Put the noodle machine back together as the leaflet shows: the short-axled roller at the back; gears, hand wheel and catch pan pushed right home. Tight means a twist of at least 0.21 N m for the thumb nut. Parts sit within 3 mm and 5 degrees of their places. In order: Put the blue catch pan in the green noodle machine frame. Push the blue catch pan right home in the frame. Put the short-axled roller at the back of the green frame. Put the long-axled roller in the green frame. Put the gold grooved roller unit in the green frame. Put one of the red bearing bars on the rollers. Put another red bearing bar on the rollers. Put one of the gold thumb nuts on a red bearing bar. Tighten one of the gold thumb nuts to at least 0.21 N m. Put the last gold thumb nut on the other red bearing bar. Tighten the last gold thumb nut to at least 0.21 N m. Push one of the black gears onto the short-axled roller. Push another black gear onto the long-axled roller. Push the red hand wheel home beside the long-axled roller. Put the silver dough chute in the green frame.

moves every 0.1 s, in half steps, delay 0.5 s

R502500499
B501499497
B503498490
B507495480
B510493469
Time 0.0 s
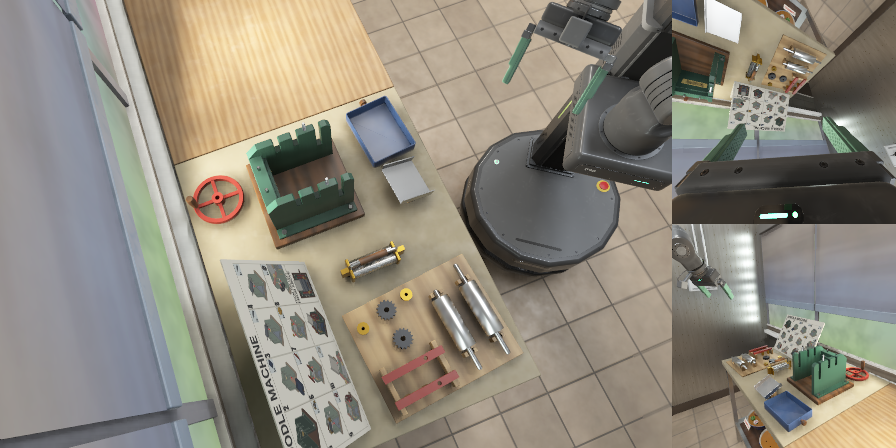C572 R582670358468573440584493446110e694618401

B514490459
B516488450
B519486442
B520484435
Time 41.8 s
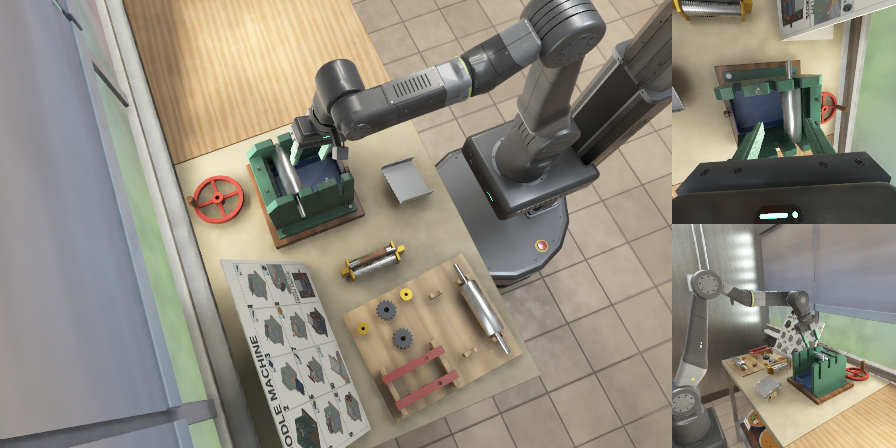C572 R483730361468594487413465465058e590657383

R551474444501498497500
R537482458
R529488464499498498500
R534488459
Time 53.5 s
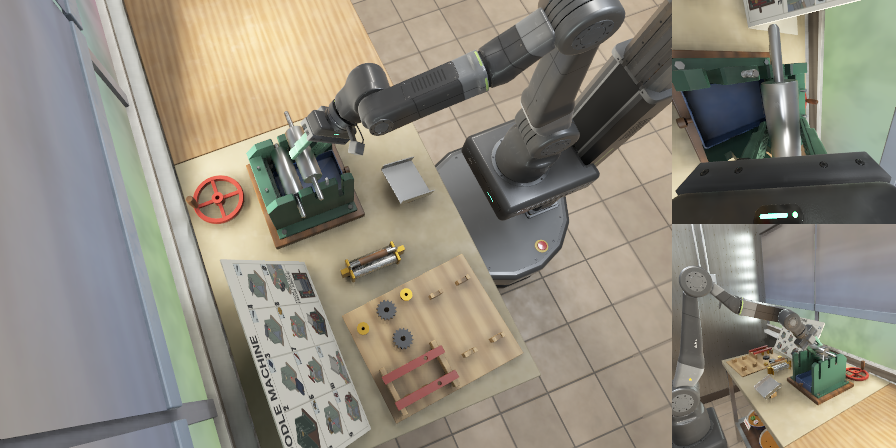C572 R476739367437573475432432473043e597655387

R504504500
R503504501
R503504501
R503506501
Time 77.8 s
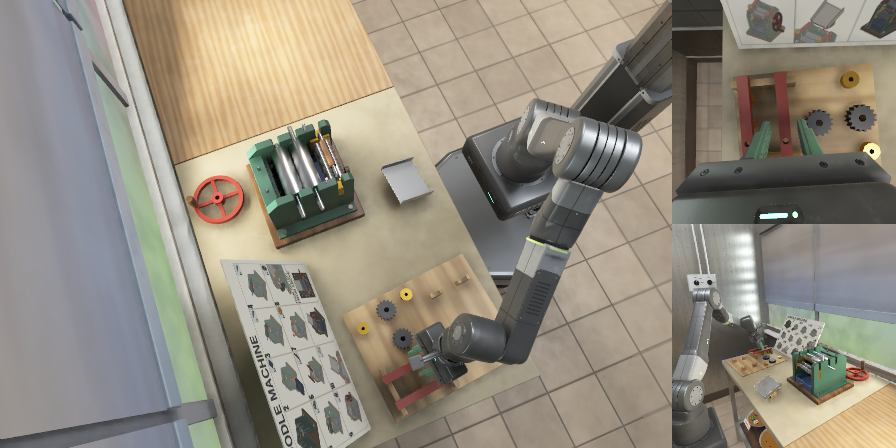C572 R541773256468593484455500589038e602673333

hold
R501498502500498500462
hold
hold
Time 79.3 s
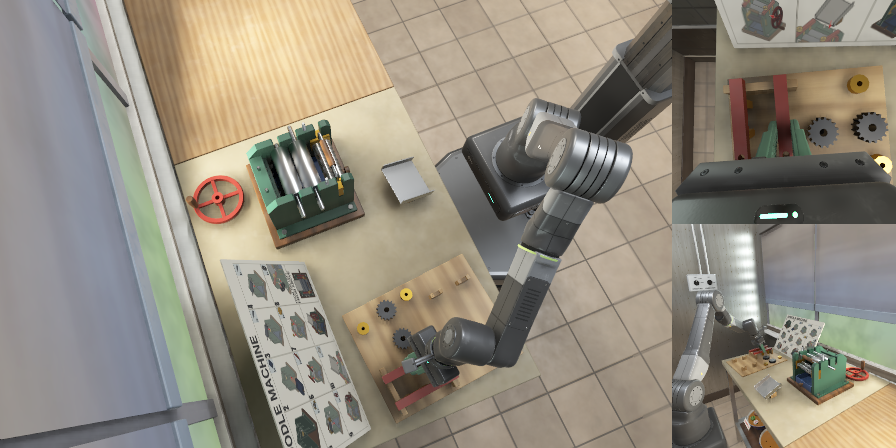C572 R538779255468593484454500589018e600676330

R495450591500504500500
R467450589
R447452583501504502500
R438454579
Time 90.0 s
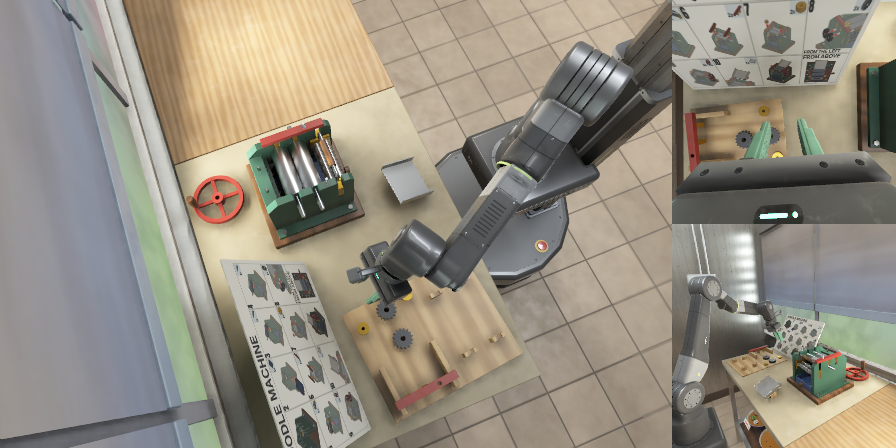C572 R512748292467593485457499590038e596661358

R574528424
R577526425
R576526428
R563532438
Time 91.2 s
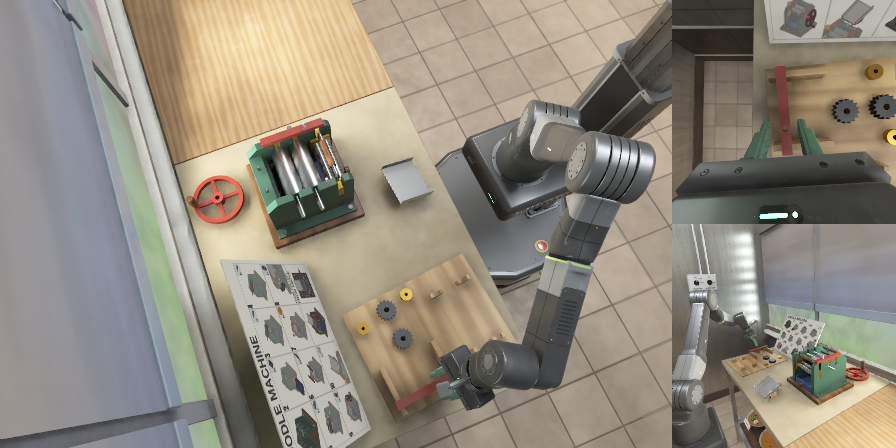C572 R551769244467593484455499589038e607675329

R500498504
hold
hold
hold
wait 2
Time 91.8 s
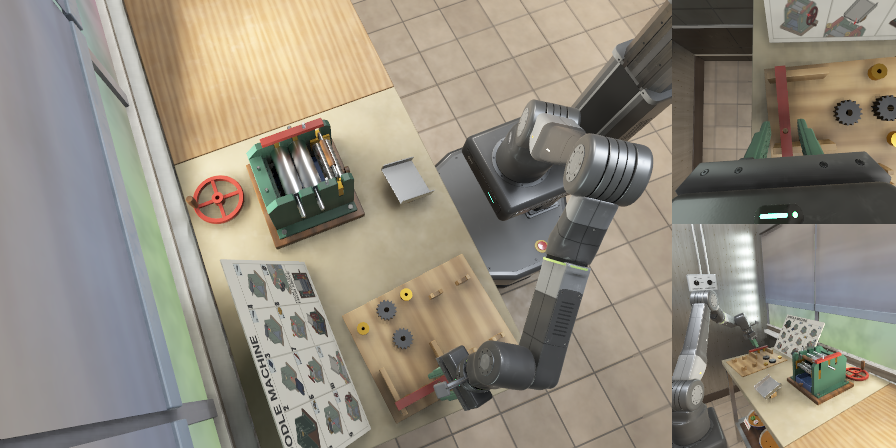C572 R551770244467593484455500589038e607675328

hold
R487512495
R472524489498500501500
R472530489
R483526493
R489522496
R495518498
R498508501
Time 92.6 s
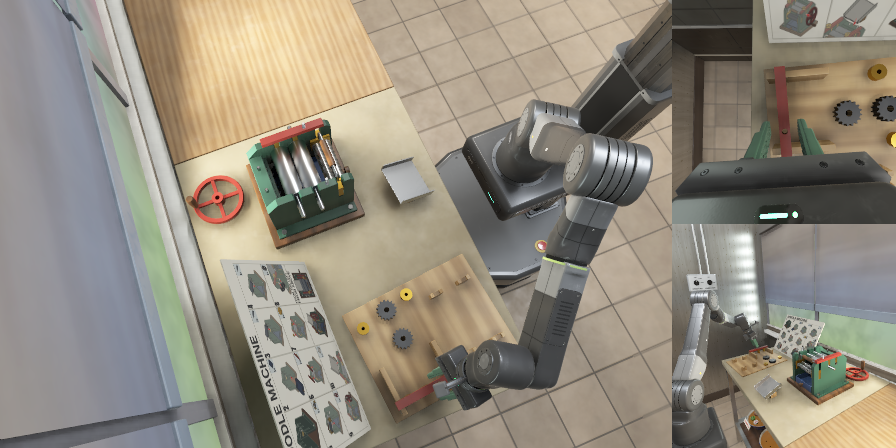C572 R549771244467593484455500589038e606676327

hold
hold
R501498502500500500462
hold
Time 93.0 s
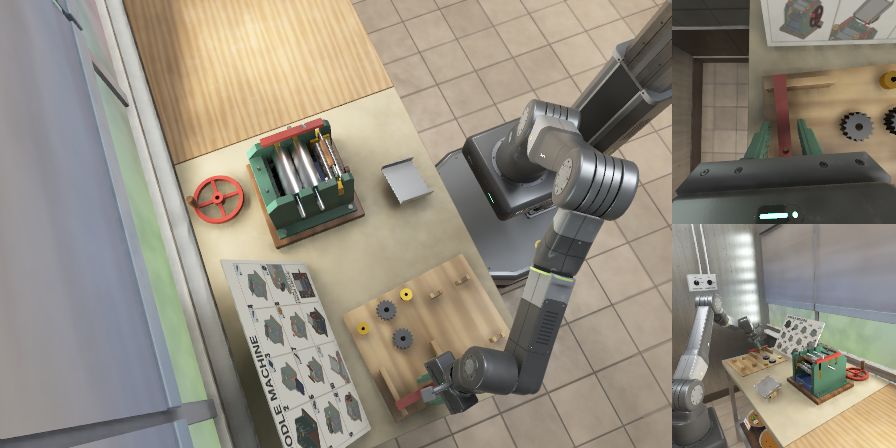C572 R545778242467593483455500589038e603680323

hold
hold
hold
hold
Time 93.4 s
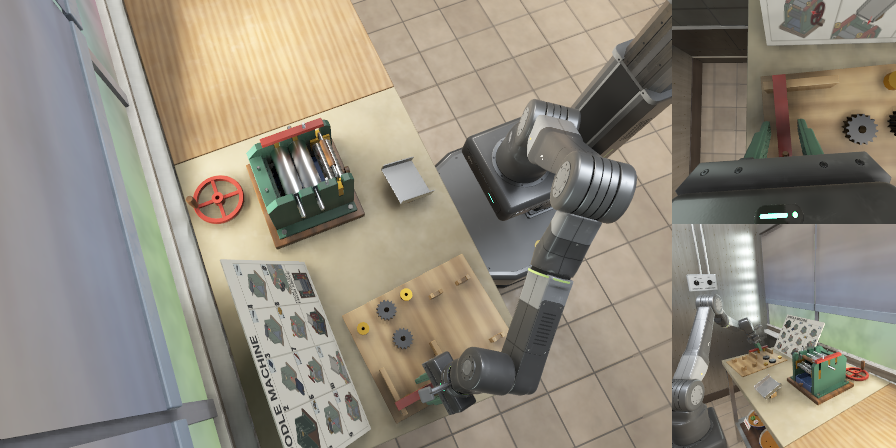C572 R545779241467593483455500589038e603681323

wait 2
R502466504
R502442513
R503448543
R501474575
R481476589500502500500
R455468591500504500500
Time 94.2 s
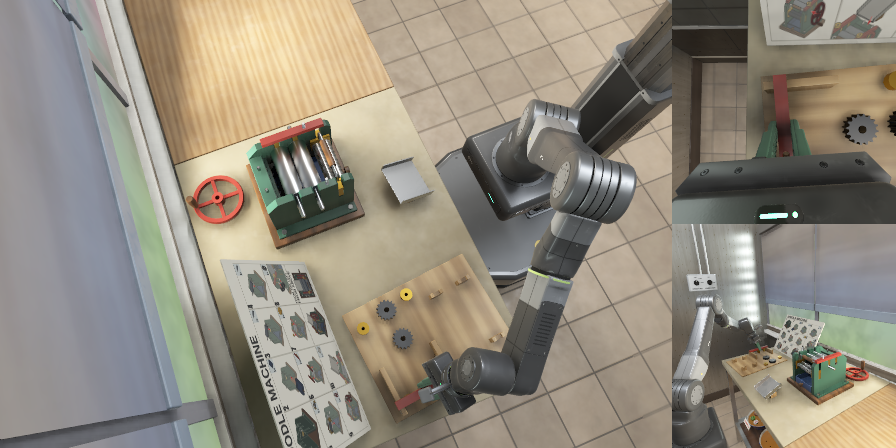C572 R545779241467593483455500589018e603681323

R439464590500504500500
R434460585
R435458581500504500500
R436458575
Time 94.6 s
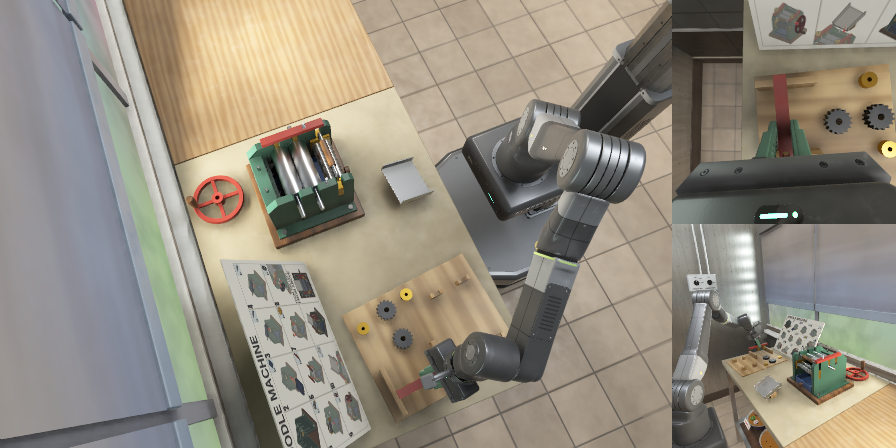C572 R545771250467593483455500589018e604674331

R445462562
R457470550501502502500
R469476537
R472478534
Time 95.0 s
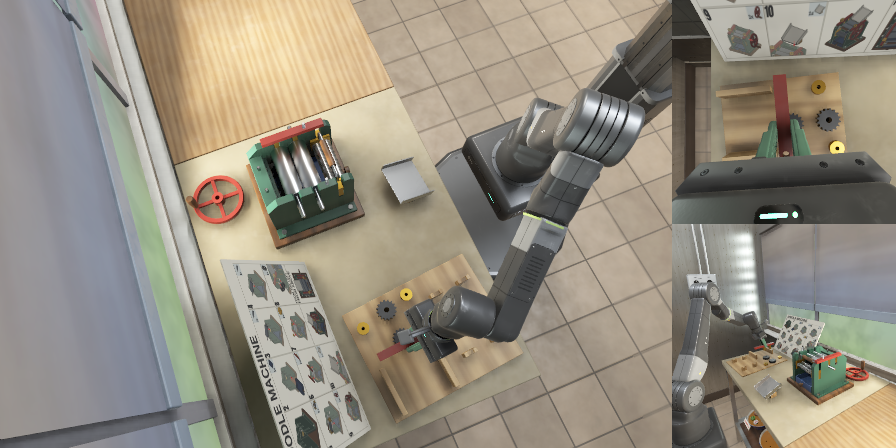C572 R533764268467593483457501590018e601666344

R458470547500502500500
R444462563500504500500
R436458575
R435456578
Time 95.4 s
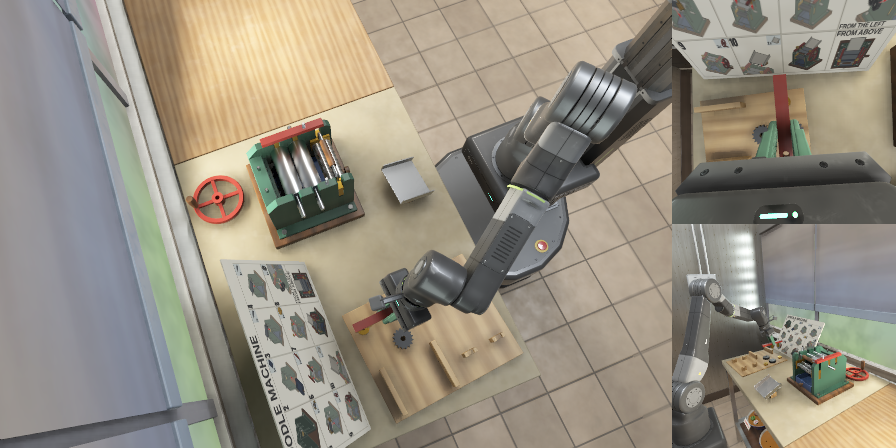C572 R521757282467593484458501591018e598663352

R435454582501504502500
R436456584
R440458587
R445460589500502500500
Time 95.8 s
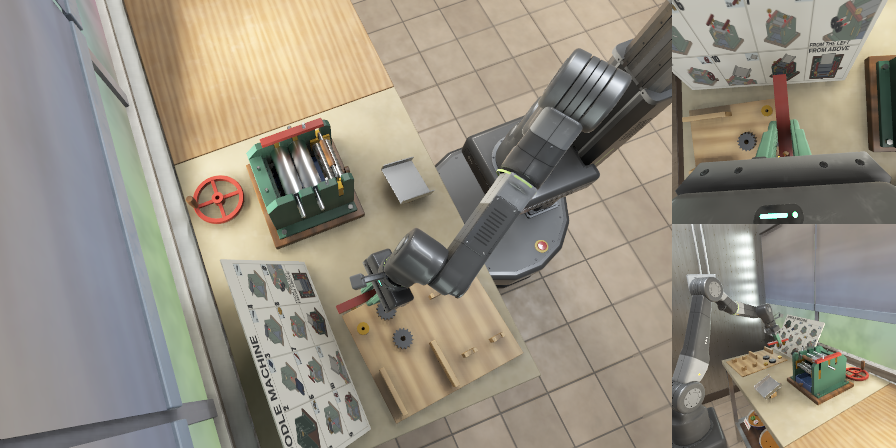C572 R513752289466593485459500591018e595662357

R451462592
R458464598
R470468603499502503500
R482474604
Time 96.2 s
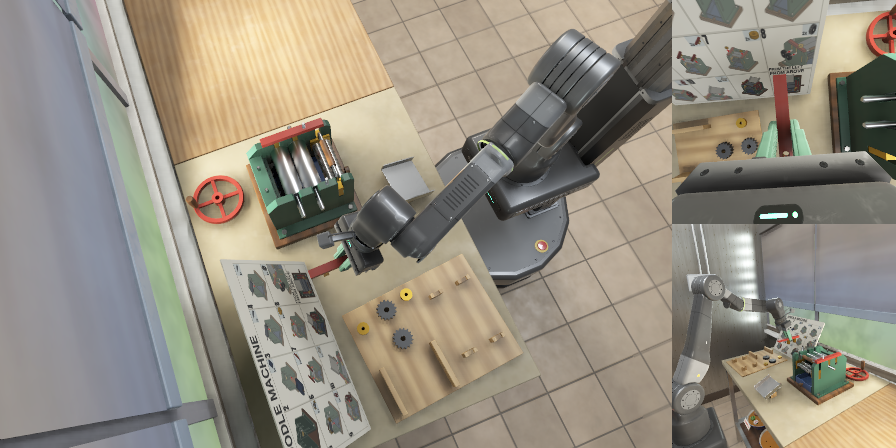C572 R497742308466593486462500592018e592660364

R490490594500502500500
R494504574
R498516541
R500518513
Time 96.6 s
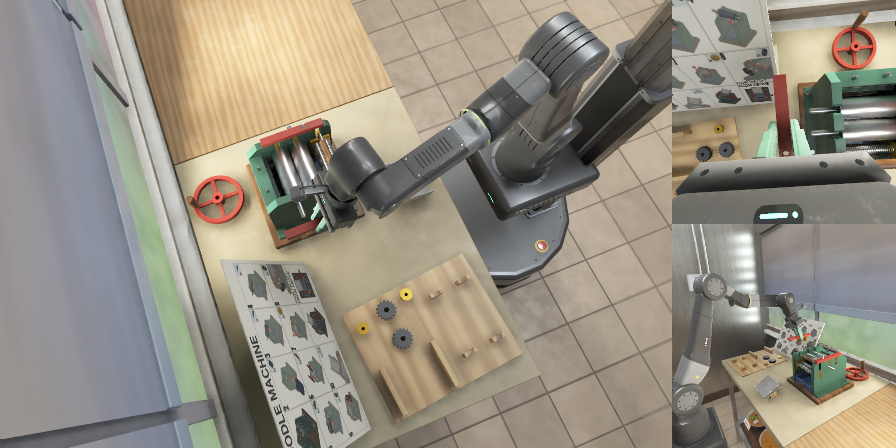C572 R486735328466593486462500593018e589659371

R501512502
hold
hold
hold
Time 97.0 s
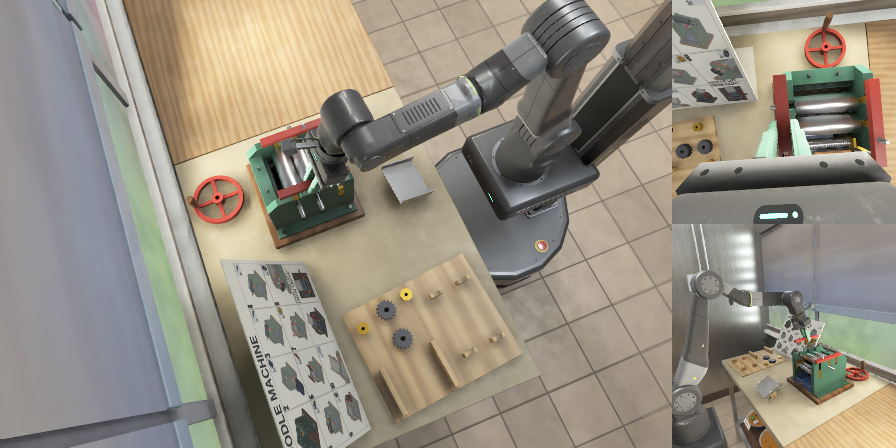C572 R483732346466593486463501593018e590658379

hold
hold
R504498498
hold
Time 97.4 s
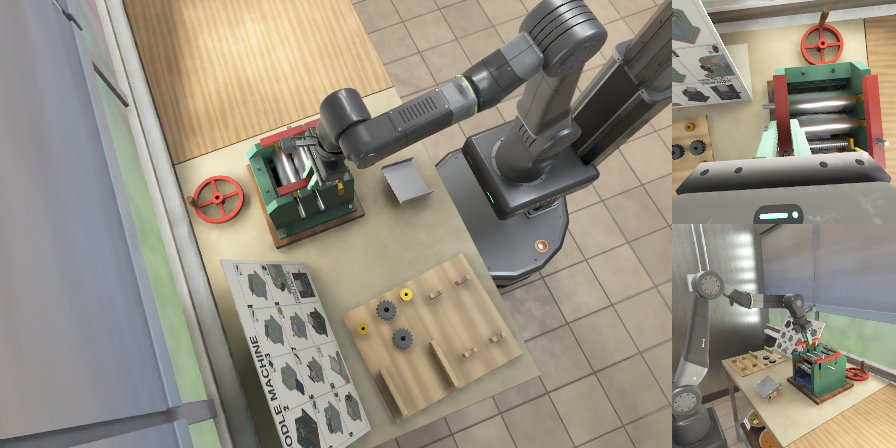C572 R482736350466593486463500593018e589658379

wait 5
R502500499
R503504501
R503506501501500502500
R503506501
R503508501
R503510501
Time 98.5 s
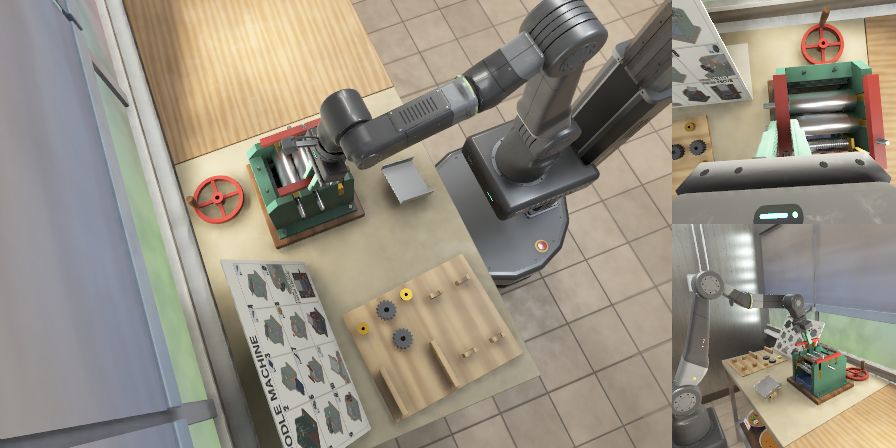C572 R482736349466593486463500593018e590658379

R503508501
R502506499
R502506499
R503508501
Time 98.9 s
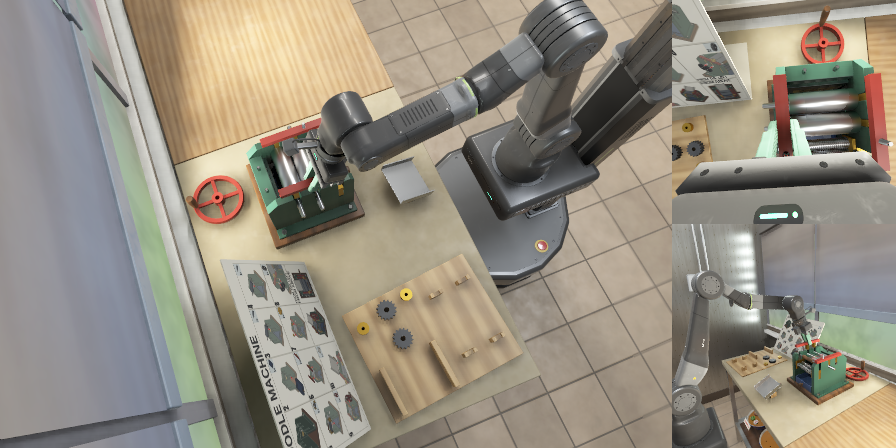C572 R482738349465593487463500593018e589658378

R503508501
R501508502
R503508501
R503508501
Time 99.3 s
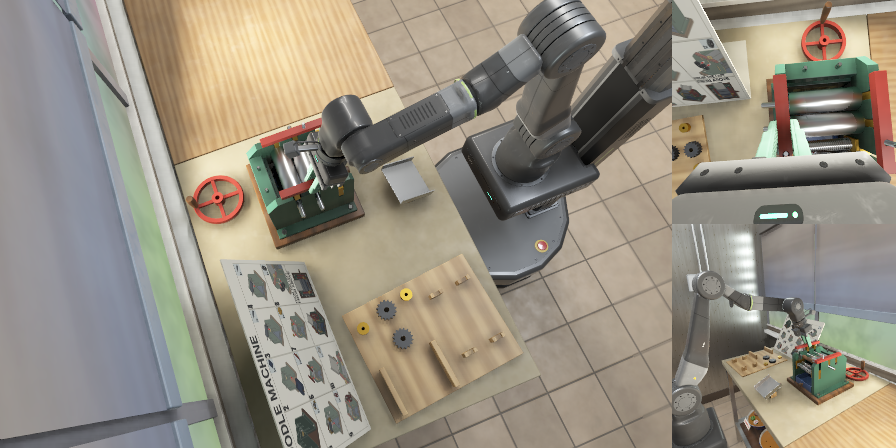C572 R482740349465593487463500593018e589658378

R502506499
R501506502
R503508501
R503508501
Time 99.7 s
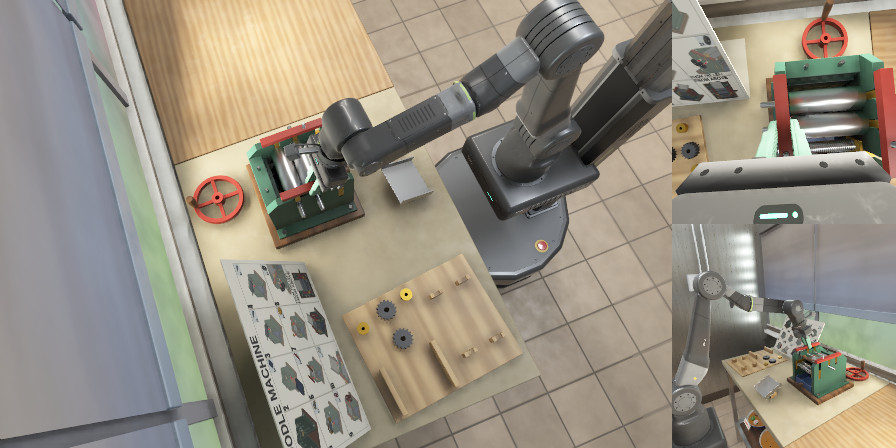C572 R482742349465593487463500593018e588658378

R503510501
R502498499500500500500
hold
hold
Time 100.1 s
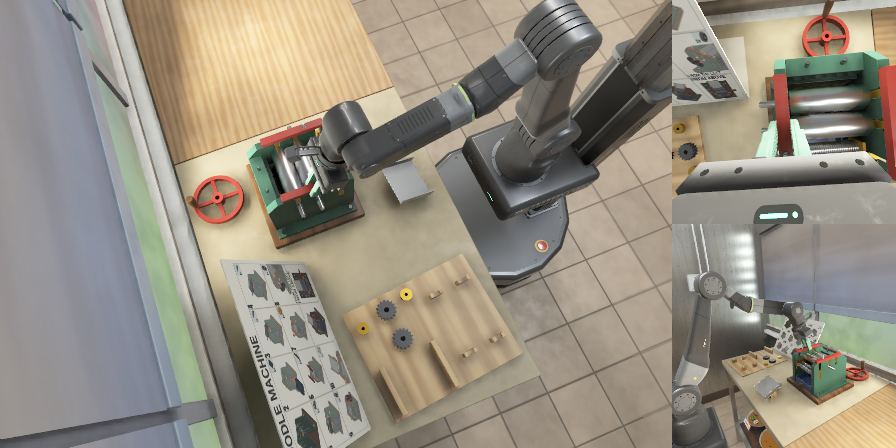C572 R482745349465593486463500593018e588659378

hold
hold
hold
R501498502500500500510
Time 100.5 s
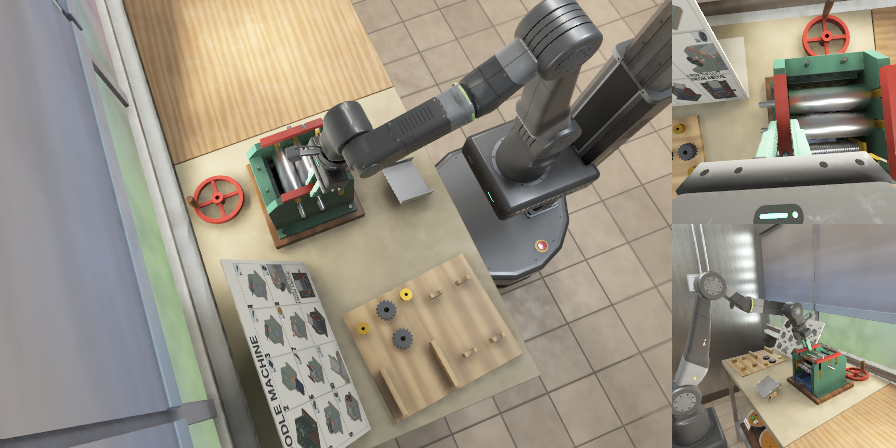C572 R483745349465593486463500593018e588659378

R501498502499500498509
hold
R503500501500500500500
hold
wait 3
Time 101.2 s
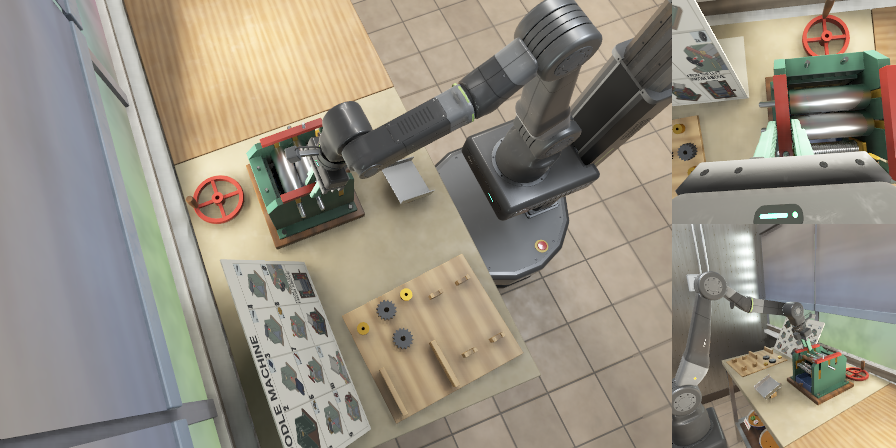C572 R482745349465593486463500593021e587659378

hold
R512464506
R519430507502498499519
R503410496504488498500
R477414484505480497500
R461420474507474497500
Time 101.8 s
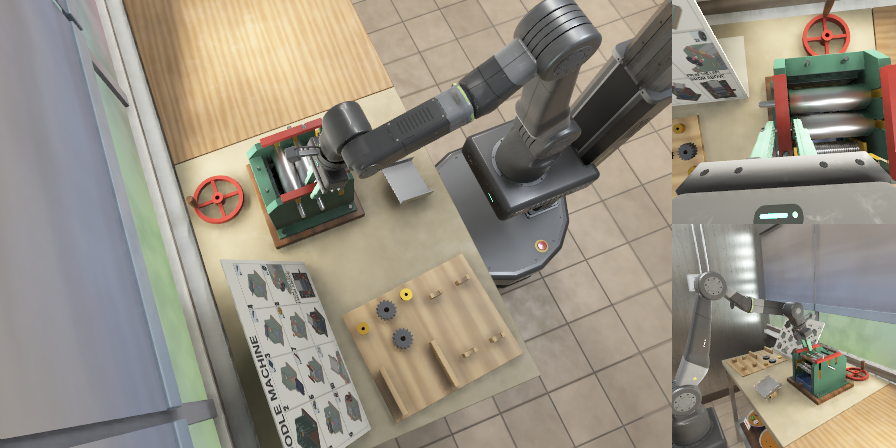C572 R482745349465593486463500593027e587659378

R466432467508468494500
R492464460510464493500
R519496457511464495500
R547522455511464495500
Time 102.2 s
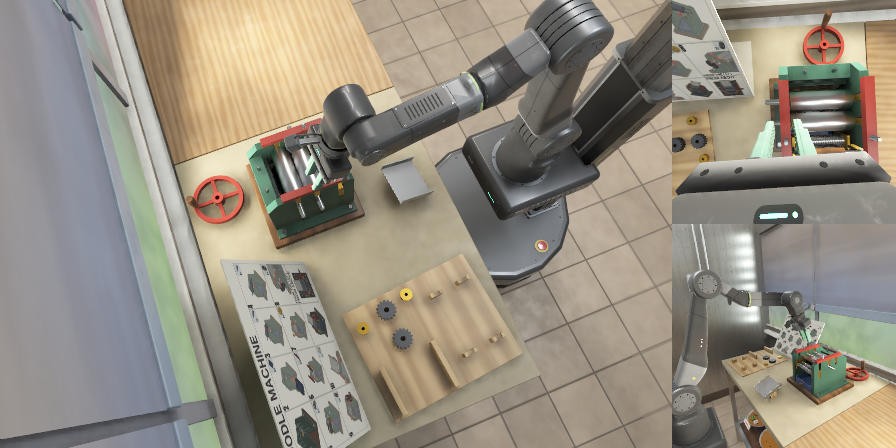C572 R484733349466593486460499592027e591657379

R563538456510464493500
R570552457508466494500
R568556462506468495500
R554542474505476497500
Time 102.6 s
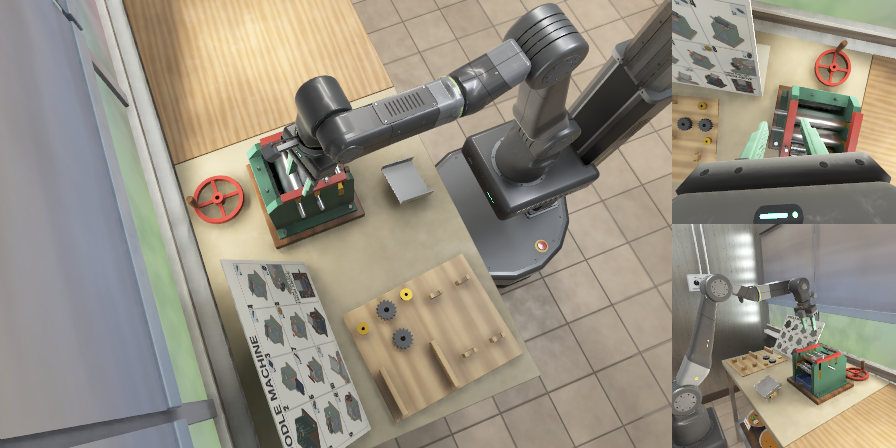C572 R479720341474596485438495578046e583661375

R540528483505484497500
R538530482505486496500
R547538477505484496500
R561550470505478497500
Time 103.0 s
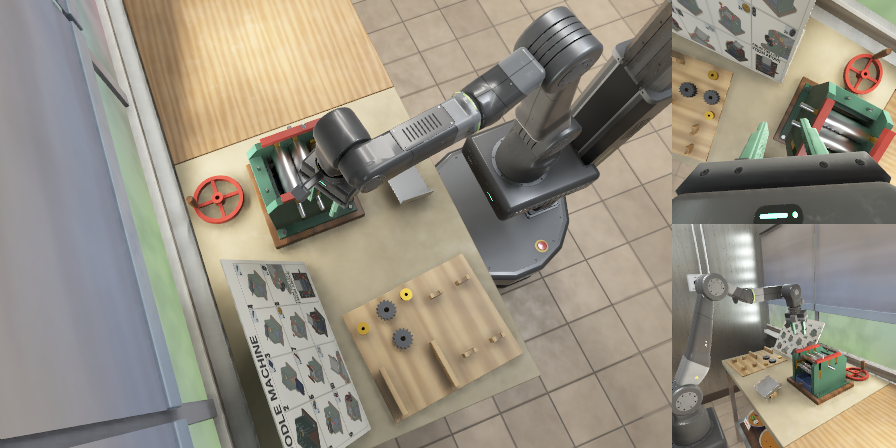C572 R492729332482597487419493559046e587660373

R574560464507472497500
R580566459508468494500
R580568455508468494500
R578566451508468494500
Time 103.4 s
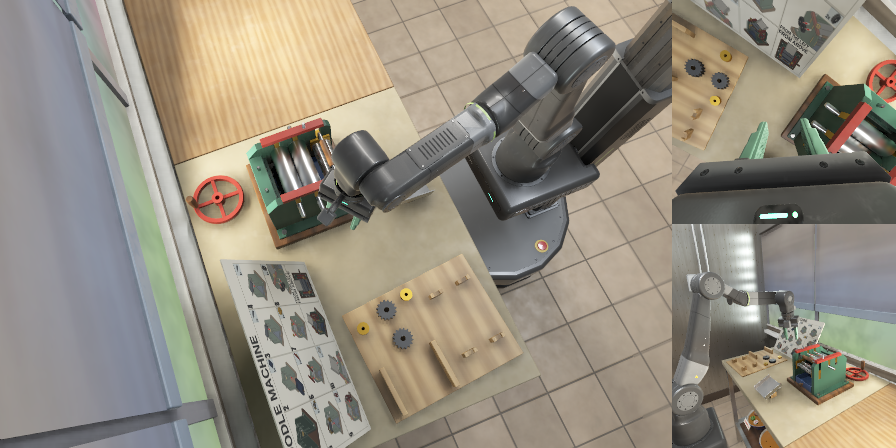C572 R501737327486598488412493547046e591659372

R574564446508466494500
R567560436508466494500
R559558429508466494500
R545554436506472495500
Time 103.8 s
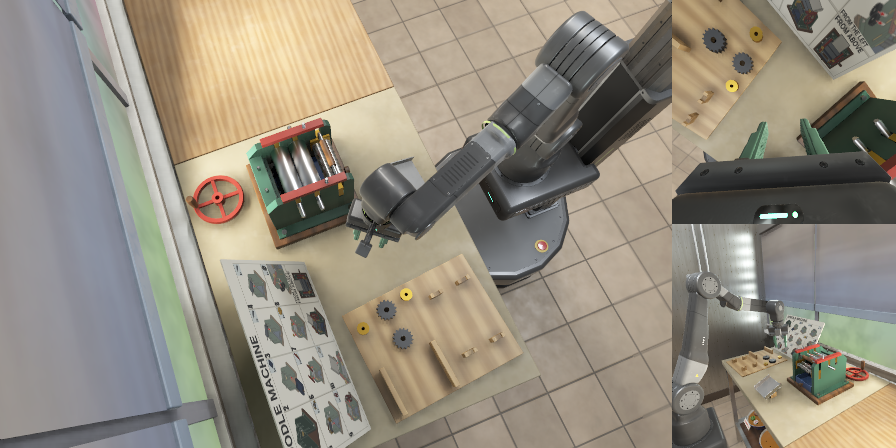C572 R517751319492599492404494527046e595658369

R530552452505480496500
R516542474
R505528491500496500500
R501512502
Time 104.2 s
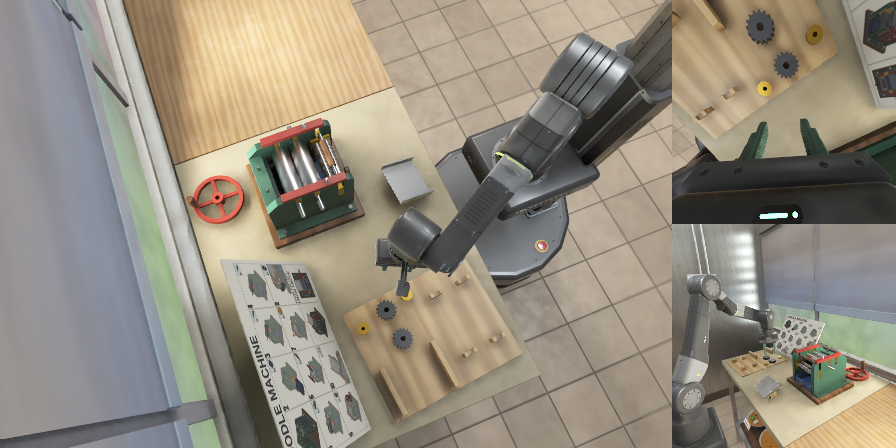C572 R532764306497600497400497502046e596660361

hold
hold
hold
hold
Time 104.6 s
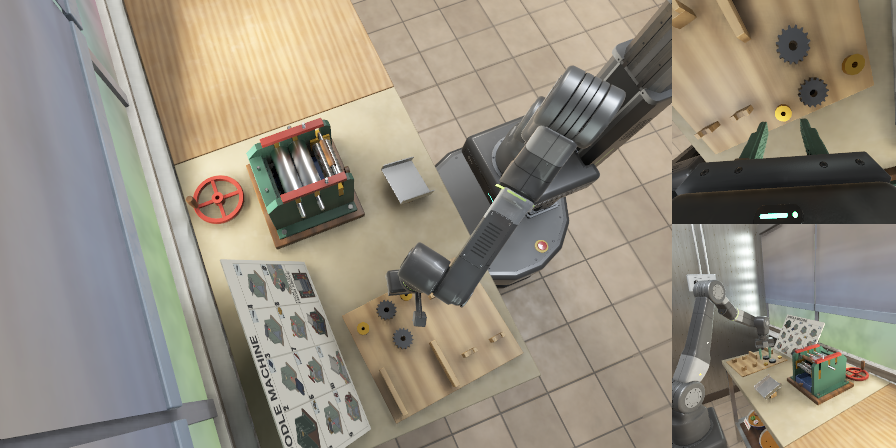C572 R537775297500600500401500489046e594665350

hold
R499498503
hold
hold
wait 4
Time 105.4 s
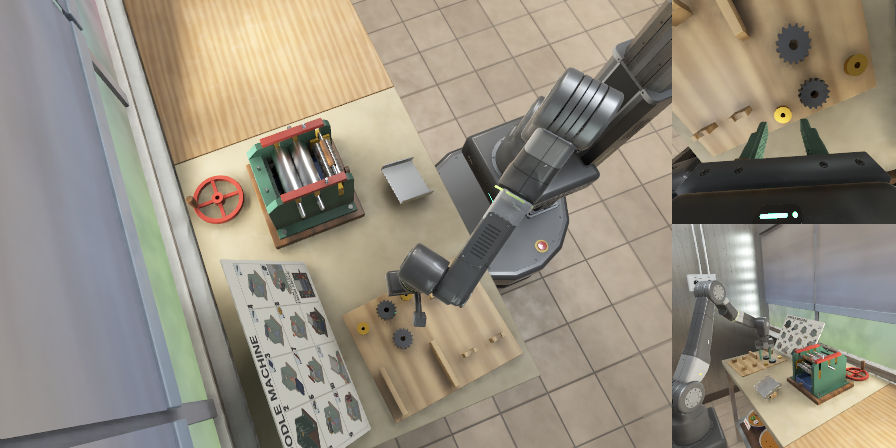C572 R537776297500600500401500489046e594665350

R502518499
R504538494499500498500
R504540494
R502532499
R501524502
R501518502
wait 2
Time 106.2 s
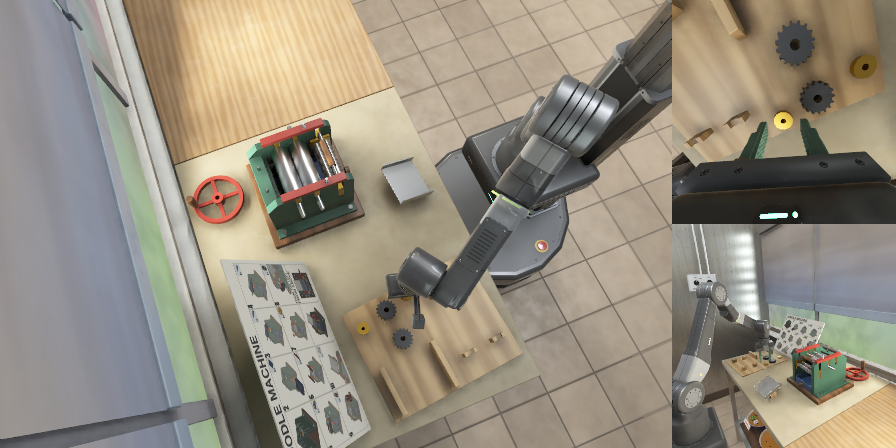C572 R537780297500600500401500489046e593667347

hold
R501498502500500500460
R501498502500500500460
R501498502500500500460
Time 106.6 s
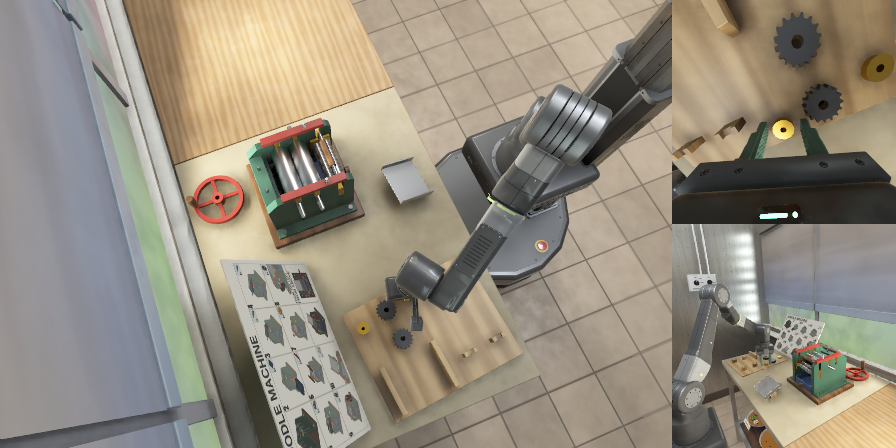C572 R537786296500600500401500489046e591669345

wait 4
R501498502500500500469
hold
hold
hold
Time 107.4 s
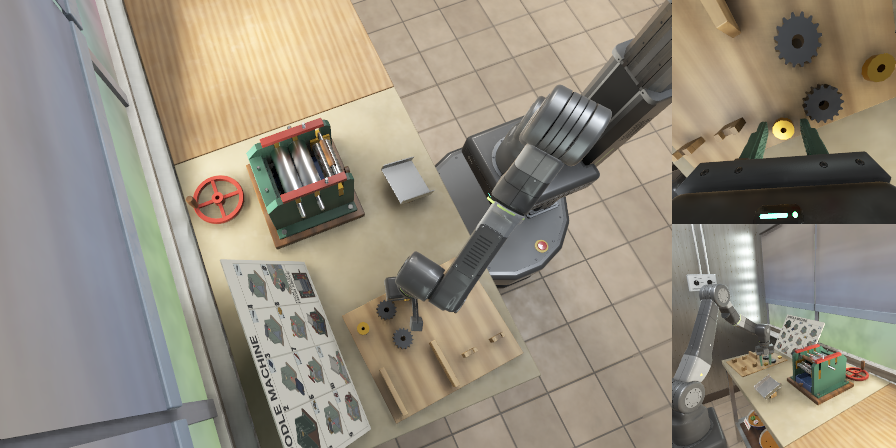C572 R537786296501600500401501489042e591669345

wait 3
R501468506
R498438514
R489426537
R481428558500498500500
R477424571
R475422577500498500500
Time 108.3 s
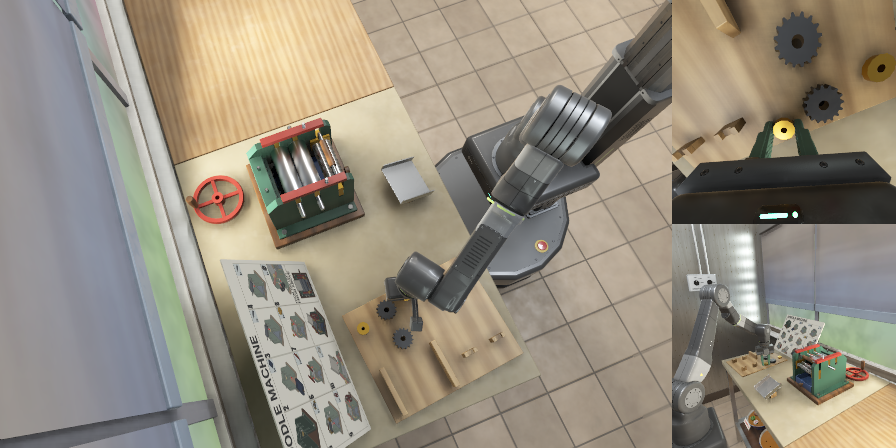C572 R537786296501600500401501489029e591669344

R469422577501494502500
R463422576501490502500
R453424569500484500500
R444426563500478500500
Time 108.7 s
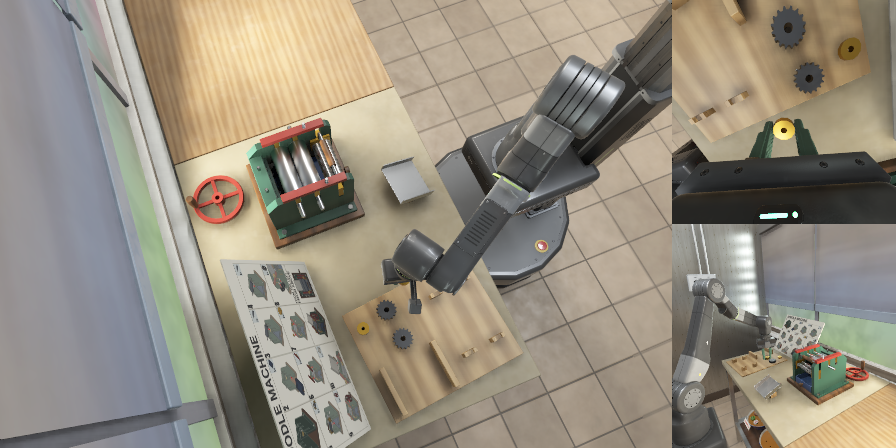C572 R534770305500600500401500488029e594663354

R433430555501470502500
R431438545501466502500
R442454532502470499500
R454468520502478499500
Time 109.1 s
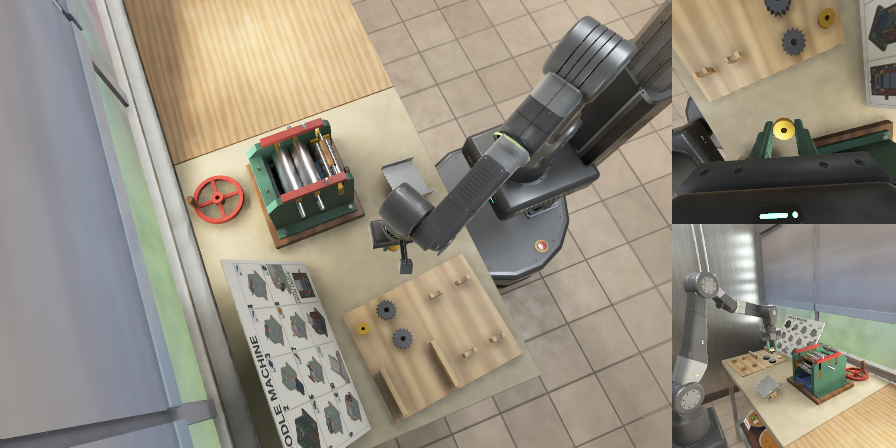C572 R527754321500600499402500482029e598658367

R462474514501480502500
R460474515499478503500
R450470524500472500500
R438466537500466500500
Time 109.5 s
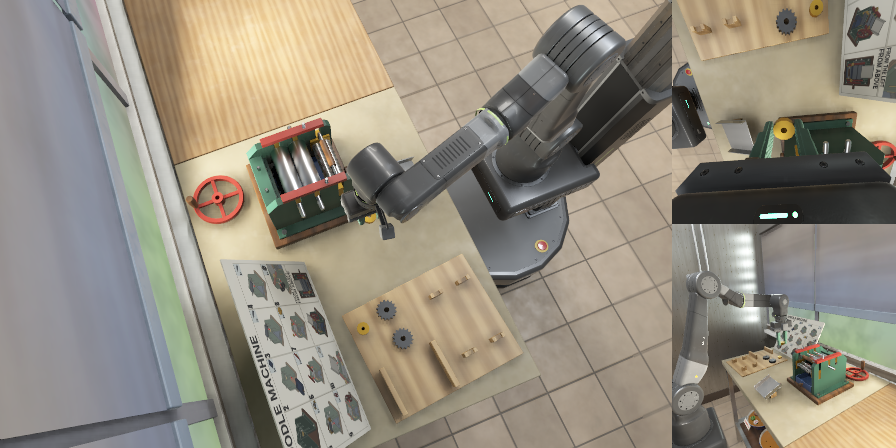C572 R513740331500600499408500461029e594658371

R434468552500462500500
R436472566501462502500
R443480583501464502500
R451488597501468502500
